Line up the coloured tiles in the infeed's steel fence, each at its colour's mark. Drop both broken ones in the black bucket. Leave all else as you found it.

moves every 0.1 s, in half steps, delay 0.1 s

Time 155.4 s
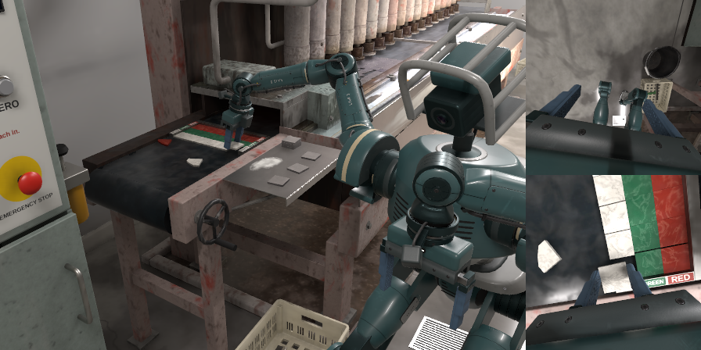C526 R467648613477596514555501584047e551582584 L553626394500600500432500574110e623582369

R500500500500502498500
R500500500
hold
hold
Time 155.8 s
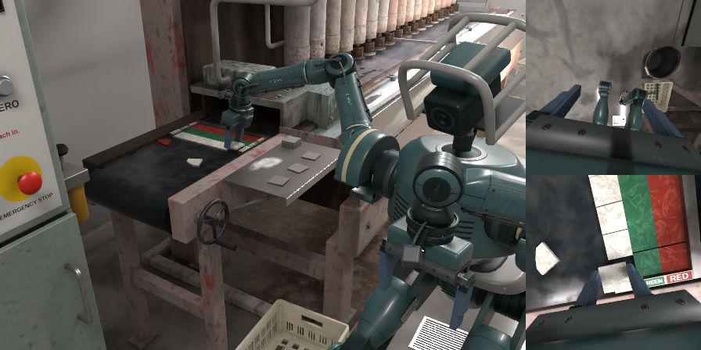C526 R467648613479597514556500583047e550582584 L553626394500600500432501574110e623582369

R500502500494500493500
R500504502489500486500
R498508502486500482500
R498508502486500482500
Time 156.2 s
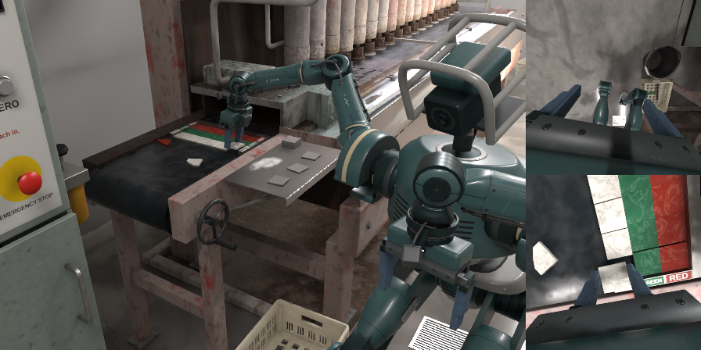C526 R467649614485598509556501583047e547583584 L553626394500600500432500574110e623582369

R500506500486500480500
R500506500488500482500
R498510502494500489500
R496516503497500496500
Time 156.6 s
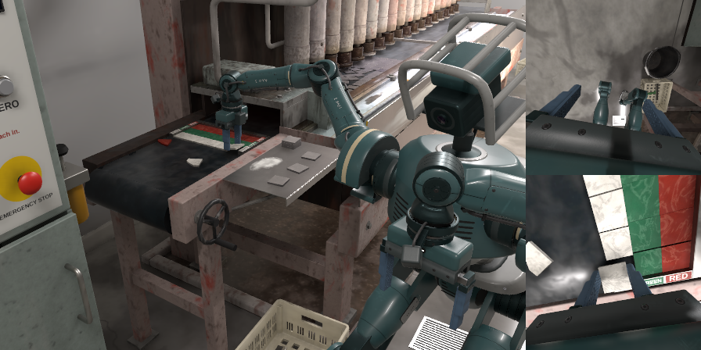C526 R467650614497600500556501583047e539586585 L553626394500600500432500574110e623582369

R493512507500500502500
R489508508503500505500
R493506506511500514500
R498506500517500523500e552488506
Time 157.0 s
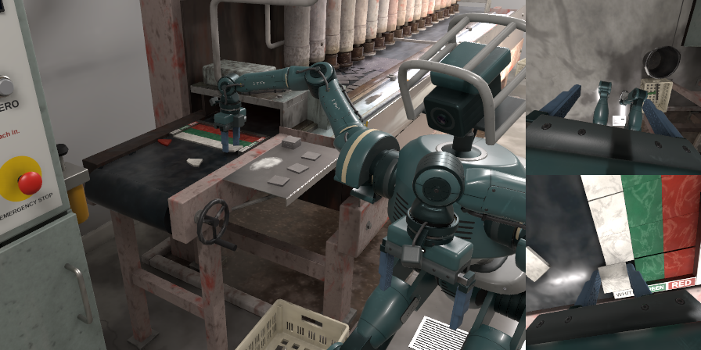C526 R466653615495600501556501583047e537588585 L553626394500600500432500574110e623582369

R502504500518500527500
R502504500515500525500
R502504500509500516500
hold
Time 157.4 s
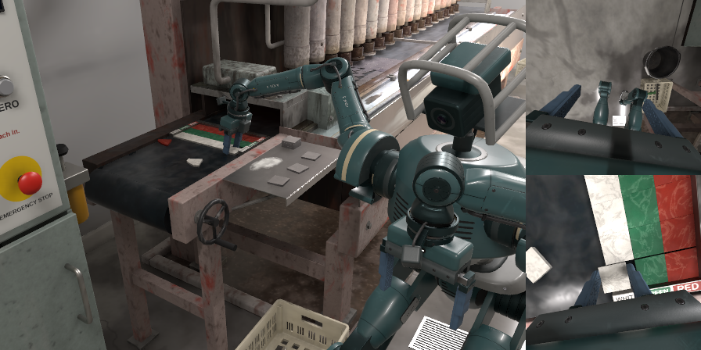C526 R466654615478597513556501583047e547585586 L553626394500600500432500574110e623582369

hold
R500502498500500500510
R500502498500500500507
hold
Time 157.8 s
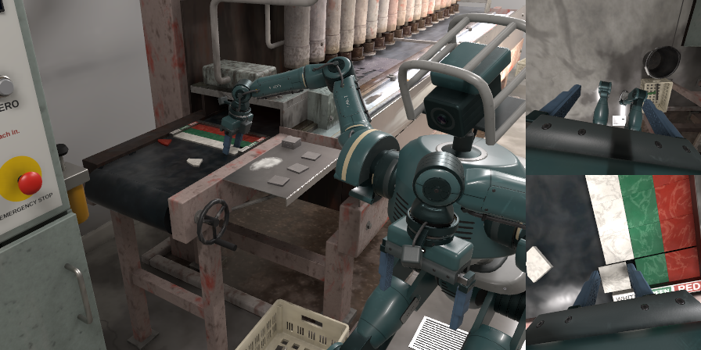C526 R466654615476596514556502583053e549585585 L553626394500600500432500574110e623582369

hold
R500500502502500498500
R500496500514500491500
R500492500525500485500
R511490512523500485500
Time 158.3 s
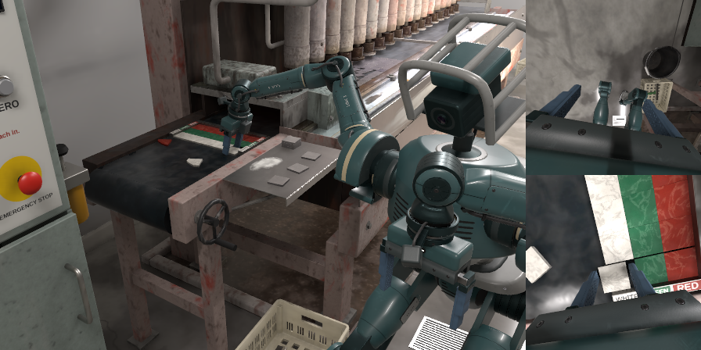C526 R466654615479596517556497583053e548583584 L553625394500600500432501574110e623582369

R520494529513500491500
R517498525505500497500
R506500509
hold
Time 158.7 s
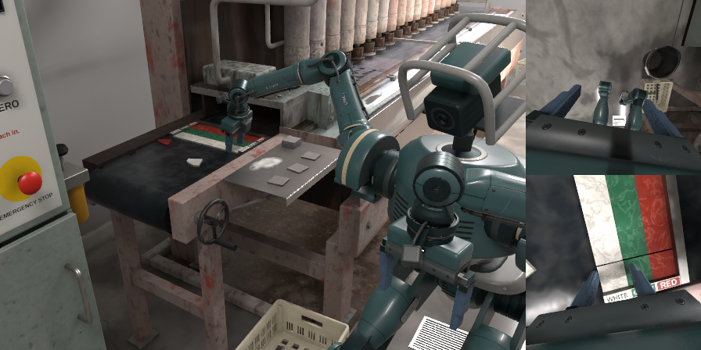C526 R469652619486595528555484582054e546579582 L553625394500600500432501574110e623582369

hold
R497486496
R488474492500500500504
R464474501502494508500
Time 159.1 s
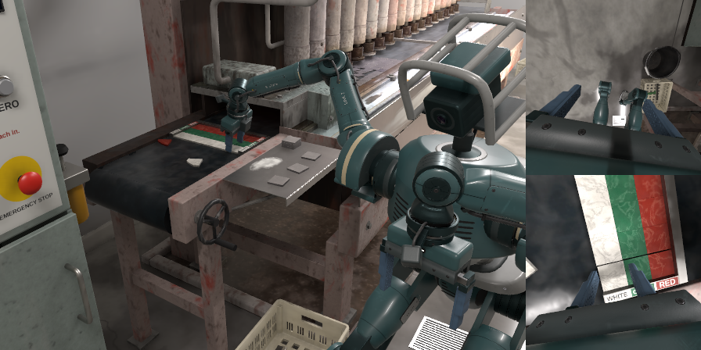C526 R468651618486595529555483582054e546579581 L553626394500600500432501574110e623582369

R435482513502488518500
R421492522503482524500
R417494523504480528500
R419496525504480530500
